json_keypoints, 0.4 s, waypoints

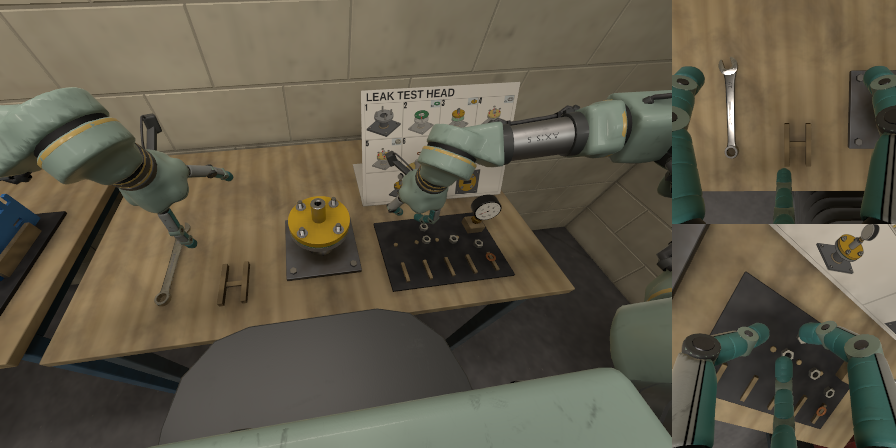R 478 -240 932, 35 -7 -93, 7 -99 10, 32, tips 0 -24 147, 21 12 147, -21 12 147. L 478 215 1030, 48 0 -88, 43 -87 23, 142, tips 0 82 147, 71 -41 147, -71 -41 147. Base. Head -8 52. Camera 101 -11 1391, 61 -9 -79, -14 -99 0
{"right": {"points": [435.2, -231.9, 1044.0, 476.0, -214.5, 929.5, 479.5, -266.3, 934.8], "thumb": [0.0, -24.0, 146.8], "index": [20.9, 12.2, 146.8], "middle": [-20.9, 11.9, 146.9]}, "left": {"points": [420.9, 214.9, 1135.3, 513.0, 144.2, 1048.8, 443.1, 285.4, 1010.8], "thumb": [0.0, 81.8, 146.8], "index": [70.6, -41.0, 146.6], "middle": [-71.1, -40.9, 146.7]}, "base": [0.0, 0.0, 0.000], "head": [-0.142, 0.900]}

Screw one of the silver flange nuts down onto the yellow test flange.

{"right": {"points": [438.8, -295.7, 1001.6, 489.6, -280.5, 890.8, 492.5, -332.1, 897.3], "thumb": [0.0, -24.5, 146.9], "index": [21.6, 12.1, 146.1], "middle": [-20.8, 11.8, 147.0]}, "left": {"points": [420.9, 214.4, 1135.5, 512.9, 143.8, 1049.0, 443.1, 284.6, 1011.0], "thumb": [0.0, 81.6, 147.3], "index": [70.5, -40.9, 146.6], "middle": [-70.4, -41.2, 146.4]}, "base": [0.1, 0.1, 0.000]}
